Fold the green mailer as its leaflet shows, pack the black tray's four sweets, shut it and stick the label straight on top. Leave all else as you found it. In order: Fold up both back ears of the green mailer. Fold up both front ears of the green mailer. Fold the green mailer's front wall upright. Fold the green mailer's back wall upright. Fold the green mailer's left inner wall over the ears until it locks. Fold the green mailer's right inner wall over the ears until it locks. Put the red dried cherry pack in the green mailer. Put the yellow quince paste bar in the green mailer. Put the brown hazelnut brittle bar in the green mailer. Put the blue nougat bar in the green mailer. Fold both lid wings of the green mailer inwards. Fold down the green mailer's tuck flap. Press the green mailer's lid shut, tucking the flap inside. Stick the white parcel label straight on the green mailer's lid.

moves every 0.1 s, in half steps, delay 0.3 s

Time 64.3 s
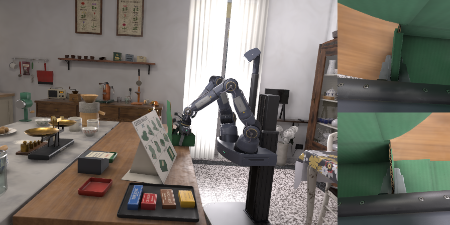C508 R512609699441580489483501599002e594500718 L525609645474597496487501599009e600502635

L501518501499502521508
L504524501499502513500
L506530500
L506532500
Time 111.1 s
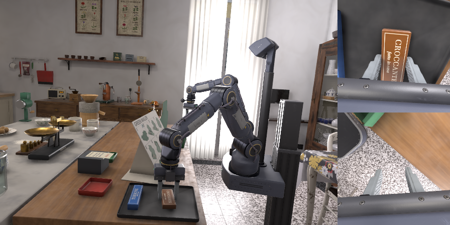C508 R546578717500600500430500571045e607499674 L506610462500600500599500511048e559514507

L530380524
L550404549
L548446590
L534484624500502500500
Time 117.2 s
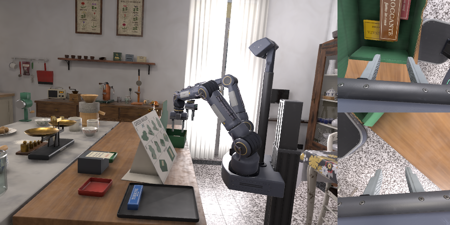C508 R546578718500600500430500571045e607499674 L521585635500600501599500488053e557508567

L538498363499496499500
L525500361
L510500363499498499500
L494500361499498499500
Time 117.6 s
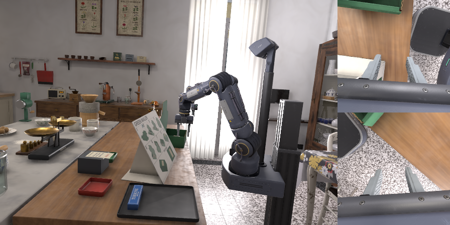C508 R546578718500600500430500571045e607499674 L529585605500600501599501490050e568498542

L484498363497498500500
L482498363497496500500
L480500361
L479500363500498500500
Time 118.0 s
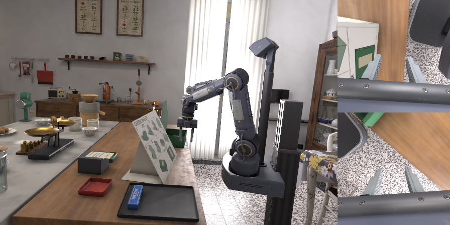C508 R546578718500600500430500571045e607499674 L529586575500600500600500491050e582495526

L479498360
L479498360499498501500
L479498363497496500500
L479498363
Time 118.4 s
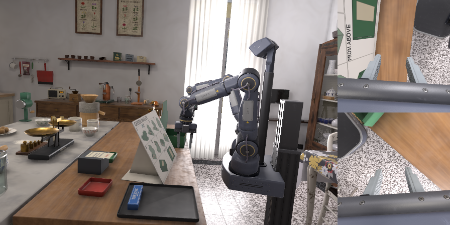C508 R546578718500600500430500571045e607499674 L525586545500600501600500493050e592495519

L482500363500498500500
L482500360500498500500
L480500361499498501500
L482500363499496501500
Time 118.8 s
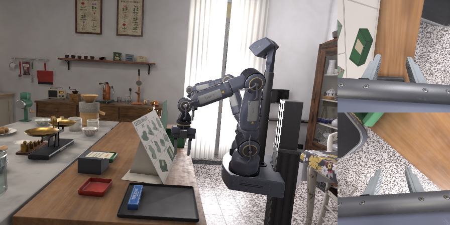C508 R546578718500600500430500571045e607499674 L520586515500600501600500496050e592495518

L483498364
L476498363497498500500
L462500377497498500500
L424500410
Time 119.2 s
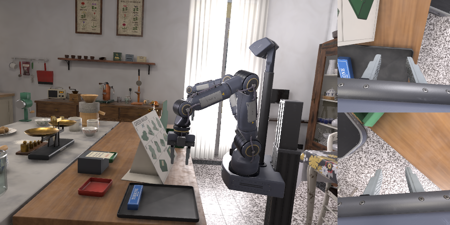C508 R546578717500600500430500571045e607499674 L516585484500600501600500498050e582499515

L391500448
L380508473
L385516487
L401526494
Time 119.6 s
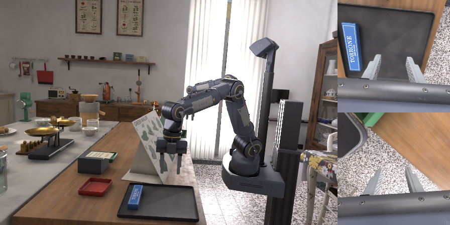C508 R546578717500600500430500571045e607499674 L500586463500600500600500499050e562511509

L422536496
L452532497
L480516500
hold
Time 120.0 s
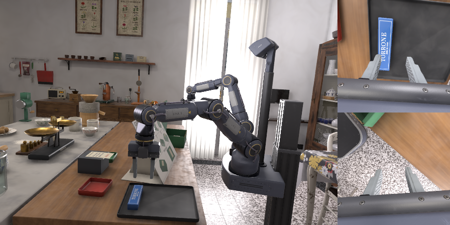C508 R545578717500600500430500571045e607499674 L479591461501600500600499499050e544532504

hold
hold
hold
hold
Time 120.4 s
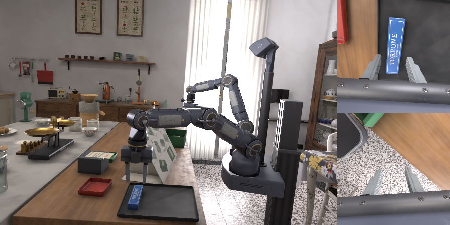C508 R546578717500600500430500571045e608499674 L476594460500600500600500499050e542536504

L504496504
L503496506
hold
hold
hold
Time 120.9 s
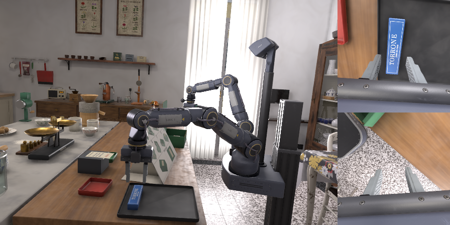C508 R546578717500600500430500571045e607499674 L476594461500600500600500499050e542536504

L504526501
L504554501
L504560501
L503552500
L503536500
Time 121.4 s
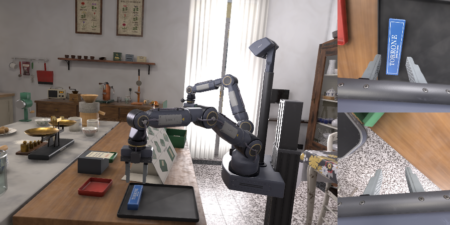C508 R546578717500600500430500571045e607499674 L476598461500600500600500499050e542536504

L503520500500500500497
L503506500
L503500503500500500496
hold
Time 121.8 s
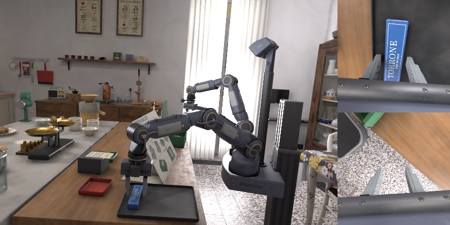C508 R545578717500600500430500571045e607499674 L476608461500600500600500499050e541537503

L503498500500500500497
hold
L503498500500500500497
hold
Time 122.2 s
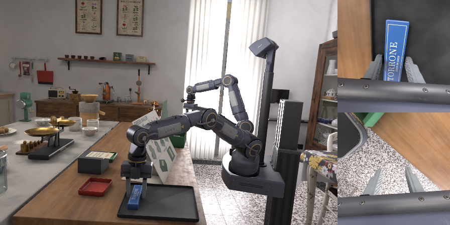C508 R546578717500600500430500571045e607499674 L477608461500600500600500499042e541537503

L501498501500500500497
L501498501
L501498501501498501497
hold
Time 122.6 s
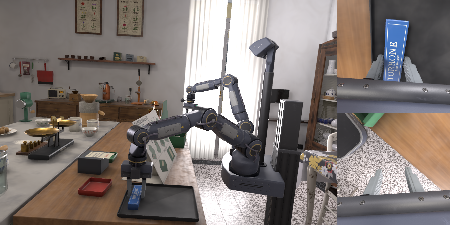C508 R545578717500600500430500571045e607499674 L477608461500600500600500499037e541537503

L503488500500500500500
L506438500
L514386503
L549382507e540426520
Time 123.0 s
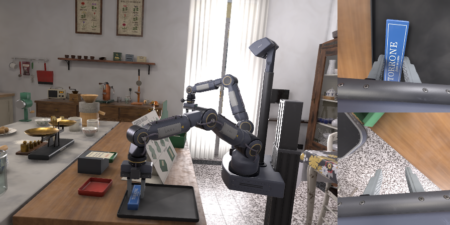C508 R545578717500600500430500571045e607499674 L476608461500600501600500500035e541537503

L585410511
L613444514
L623478518
L622494540
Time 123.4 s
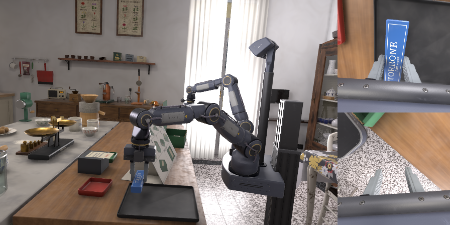C508 R545578717500600500430500571045e607499674 L484588462500600500600500499035e551522507

L610498568500502500500
L575498600
L542498627501502499500
L520500639501504499500
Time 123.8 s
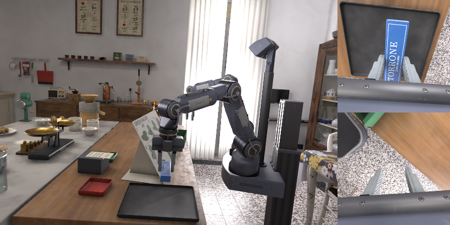C508 R546578717500600500430500571045e607499674 L509583468499600500600501499035e574502513

L517500641
L520498641
L523496639501502499500
L523498641501504499500
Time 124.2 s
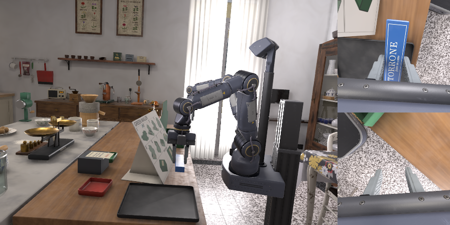C508 R545578717500600500430500571045e607499674 L518584496499600500600501497035e589496518

L521498640
L521498640500502500500
L521498637500504500500
L523498639
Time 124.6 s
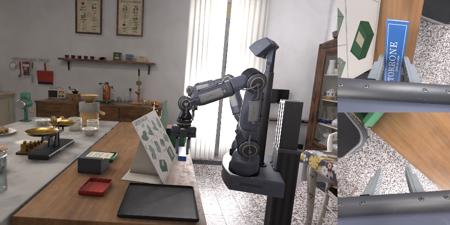C508 R546578717500600500430500571045e607499674 L522583527500600500600500495035e594495518

L523498641503502500500
L521500640503502500500
L521498637501502499500
L520498641501504499500
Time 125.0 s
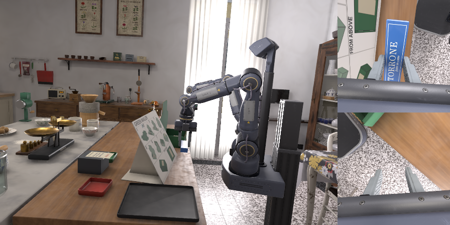C508 R546578717500600500430500571045e607499674 L527583557499600499600501493035e588495521

L516498640
L500498639
L483498636503502500500
L470500634503504500500
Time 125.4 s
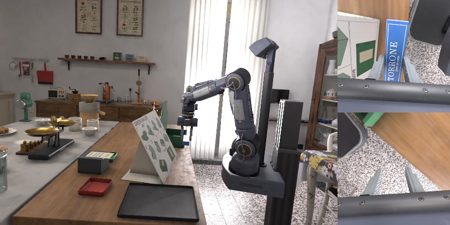C508 R546578718500600500430500571045e607499674 L531583588500600499600500491035e575496534

L462498632500504500500
L462500634
L466502633501502501500
L476506637
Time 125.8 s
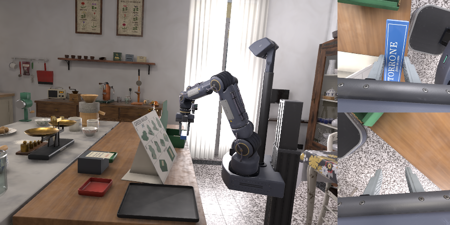C508 R546578718500600500430500571045e607499674 L526583618500600500599500489035e561503556

L484510634501502501500
L493510615
L496508586503502500500
L497504548
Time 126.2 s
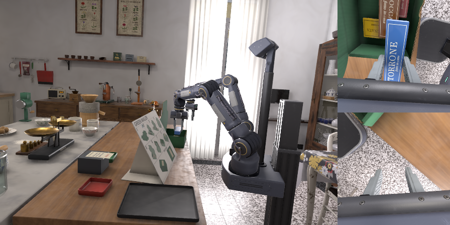C508 R546578718500600500430500571045e608499674 L520584648500600499599500487035e555517582

L499500516
hold
hold
hold
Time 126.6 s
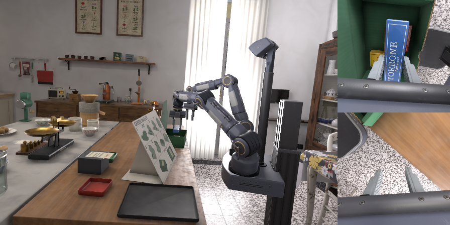C508 R546578718500600500430500571045e608499674 L519586665500600500599500486035e555526594

hold
L501498496
L500498494
L500498494
hold
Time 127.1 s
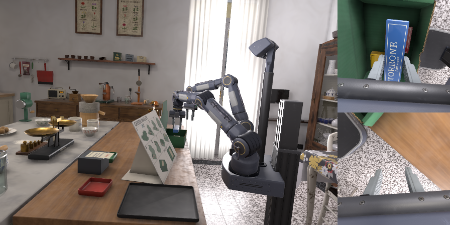C508 R546578718500600500430500571045e608499674 L519586665500600500599500486035e555526594

hold
L503534497
L503566497
L501556496
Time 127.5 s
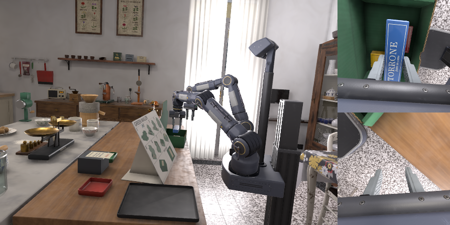C508 R546578718500600500430500571045e608499674 L519586664500600500599500486035e555526594

L501528496
L503512497
L501508499500500500509
hold
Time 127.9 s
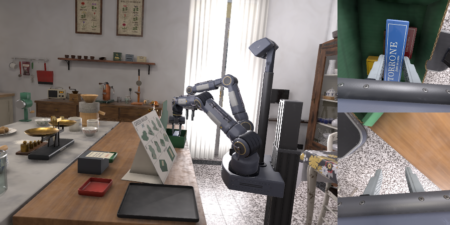C508 R546578718500600500430500571045e608499674 L519597664500600500599500486035e553527594

hold
hold
hold
hold
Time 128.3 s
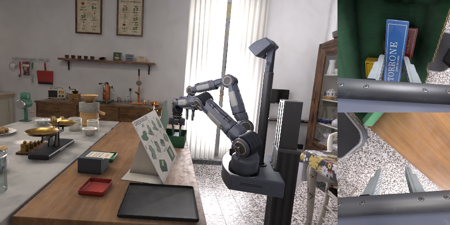C508 R546578718500600500430500571045e608499674 L519599664500600500599500486038e553528594

L501490496
L503452483500498500500
L507414465500496500500
L514422429500492500500
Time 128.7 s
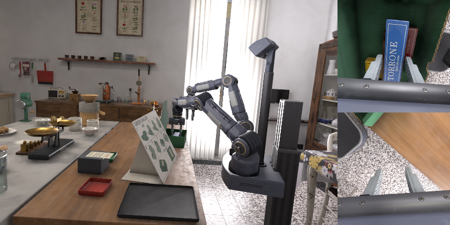C508 R546578718500600500430500571045e608499674 L519598664500600500599500486044e553528594

L518452397500488500500
L517470378500484500500
L517478376500484500500
L518482377500484500500
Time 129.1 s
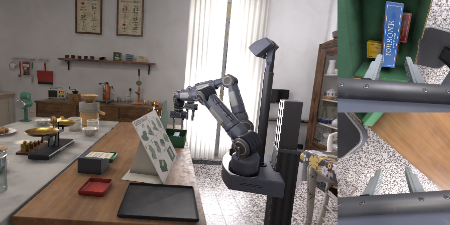C508 R546578718500600500430500571045e608499674 L521584650500600500600500492044e556514580

L517482384499486499500
L516482400499488499500
L513488428499490499500
L507494459
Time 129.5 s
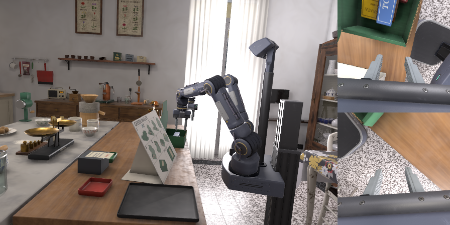C508 R546578718500600500430500571045e607499674 L525579624500600501600500504044e563502557

hold
hold
L501498499
B500499500
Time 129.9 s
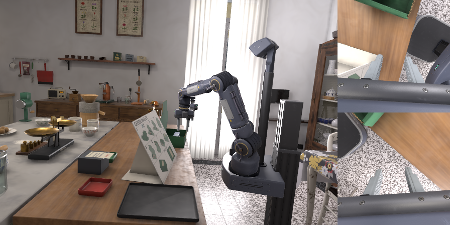C508 R546578718500600500430500571045e607499674 L527578614500600500600500509044e566499549

B500493502
B499482506
B498468510
B497457513
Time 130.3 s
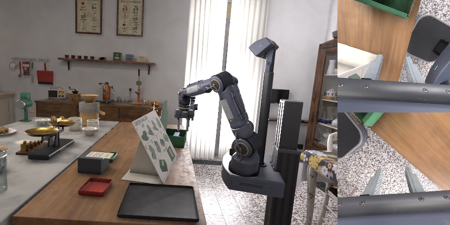C508 R545578718500600500429500571045e608499675 L527578614500600500600500509044e567499550

B497447515
B497441517
B497438519
B497439519
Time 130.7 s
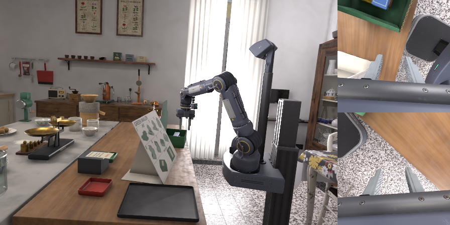C508 R546578732500600500427500568045e610499690 L531578627500600500599500512044e573499564

B497442518
B497447516
B497455513
B498466510
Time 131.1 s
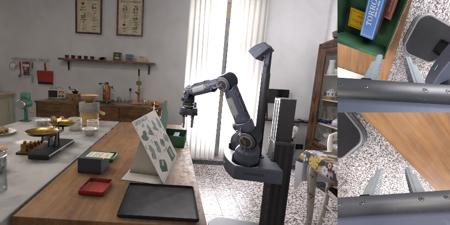C508 R546578753500600500423500564045e612499715 L537578648500600500598500518044e583499587

B499478507
B500491503
hold
hold
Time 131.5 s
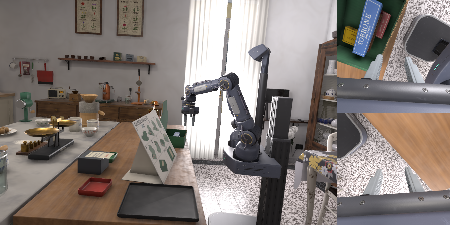C508 R546578765500600500421500561045e613499729 L540578660500600500598500521044e588499600

hold
hold
hold
hold
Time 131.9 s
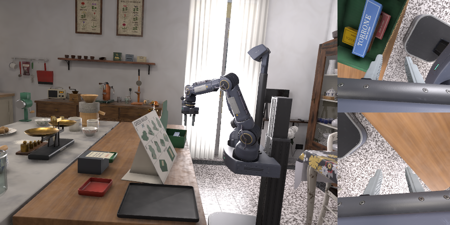C508 R546578764500600500421500561045e613499729 L540578659500600500598500521044e588499600

hold
R475480455499488501500 L469480469503508500500
R448460411494476503500 L439462439507516501500
R435452393493472504500 L426456426508518500500
R436452394493472504500 L426456426507518501500
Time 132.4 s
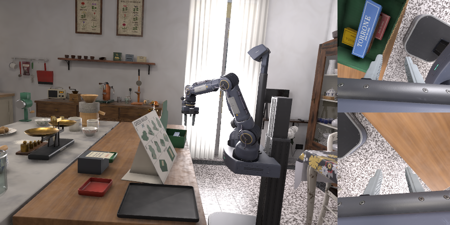C508 R545578764500600500421500561045e612499728 L540577659500600500598500520044e587499599

R439456397493472501500 L428456431507518501500
R441456398492472503500 L431456431507518501500
R439454400493472504500 L429456432507518501500
R439454400493472504500 L428456434507518501500
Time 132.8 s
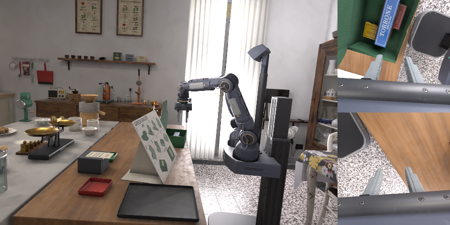C508 R531568741498600494409501542045e606500724 L523568643500600506600499507044e585501592

R434462400494474503500 L421460443507518501500
R426470404494476503500 L415468460506516500500
R431488428496486501500 L428488496503510500500
R442502456 L451502524
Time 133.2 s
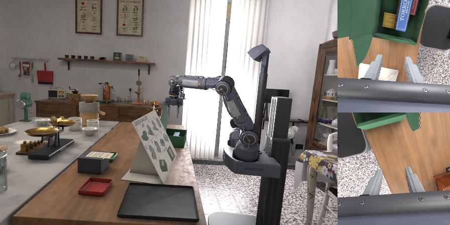C508 R517558719498599489402500522045e594504717 L507558629501599512600500493044e576507591

R470504482499500501500 L477504525
R493500496
hold
L504498501
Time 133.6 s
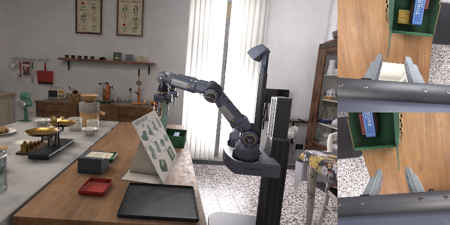C508 R503556705499599487401501513045e581514711 L492556629502599514599499487044e564517599

hold
hold
R501500501 L503500503
R503500503
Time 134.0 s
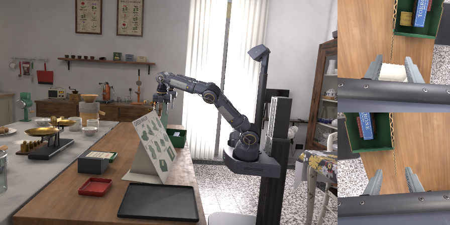C508 R502556705498599486401500513045e580514711 L492556629502599514599500487044e564517599

R504500501 L503498503
hold
hold
hold
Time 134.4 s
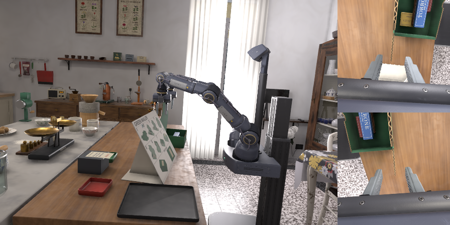C508 R502556705498599486401500513045e581514711 L492556630502599514599500487044e564517599

R501526499 L501528504500502500500
R501552496 L501554510
R501554496e506494497 L501554510
R503538497499500501460e503496494 L503536506500500503460
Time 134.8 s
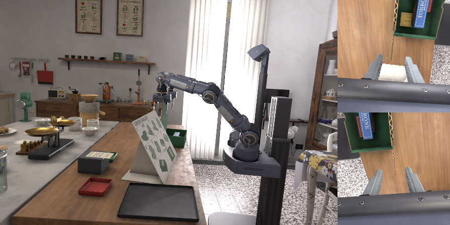C508 R502558705498599486401500513045e581514711 L492558630502599514599500486044e564517599

R503518497499500501460e500500497 L504518501500500503460
R504506499500500500460e497504500 L503506500500500500460
R503500500500500500460 L503500500500500500460
L503498500500500500473
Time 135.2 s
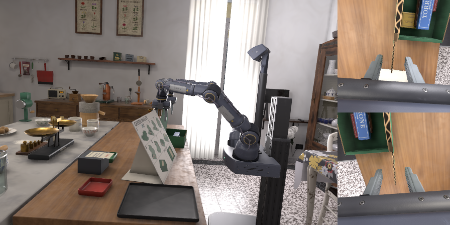C508 R502567704498599486401500513040e582512711 L492567632501599514599501486042e565516596

hold
hold
L503498500
R504498499500504500500 L504498501500498500500
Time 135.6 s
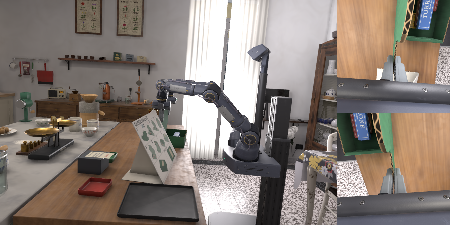C508 R502568704498599486401500513002e582512711 L492567632502599514599500486002e565517596

R508498497500518500500 L508498500500484500500
R516498496500536500500 L517498500500464500500
R523498492500558500500 L525498503500442500500
R528498486501574499500 L531498506500426500500
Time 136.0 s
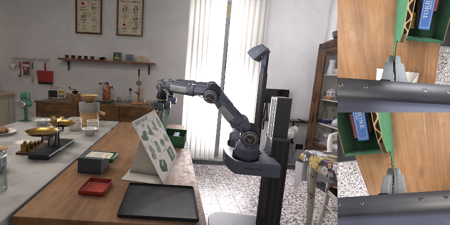C508 R503568704497599486402500519002e583511711 L492567632501599514600500491002e566516596

R530498479500586497500 L535498513500414500500
R530498473500594497500 L535498518500406500500
R524498467501596499500 L531498525500404500500
R518498465500594497500 L527498530500406500500
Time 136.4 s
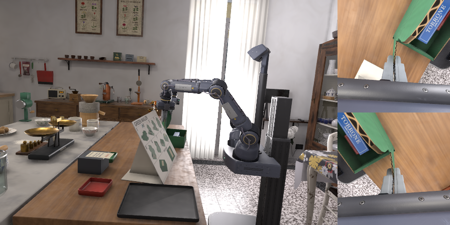C508 R508568701490599489425500566002e592504708 L498568632493599512590501543002e575508594

R511498466500590497500e508494446 L521498533501410499500
R507498467500580497500e503502446 L516498530501420501500
R503498475499560499500 L510498524501440501500
R504500482499540501500 L508500517501460504500
